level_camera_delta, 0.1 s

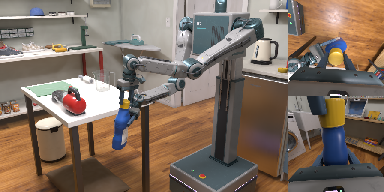R -121 575 1324, -35 25 -90, -93 -17 32, 66. L -100 459 1318, -16 99 5, -70 -8 -71, 48. Camera 1389, 0 31 95, 100 1 0

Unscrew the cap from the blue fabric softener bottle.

R502497501499500502490 L500499500513425497490
